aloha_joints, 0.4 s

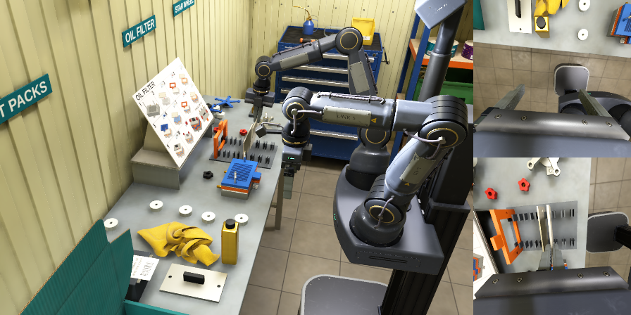R joints 2 23 0 88 -23 65 -80, 504 -290 173, 8 -1 -100, -99 7 -8, 3. L joints -22 -5 -14 100 -21 88 5, 341 280 291, 0 0 -100, -6 -100 0, 110. Torso joints 512. Base. Camera 337 1165 918, 14 -83 -54, -98 -18 2
[-0.380, -0.094, -0.250, 1.744, -0.367, 1.538, 0.089, 1.00, 0.038, 0.401, -0.002, 1.527, -0.397, 1.143, -1.404, 0.02, 0.512, 0.000, 0.000, 0.000]

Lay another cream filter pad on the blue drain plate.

[-0.380, -0.092, -0.251, 1.742, -0.367, 1.537, 0.088, 1.00, -0.105, 0.214, 0.009, 1.740, -0.574, 0.928, -1.140, 0.00, 0.512, 0.000, 0.000, 0.000]
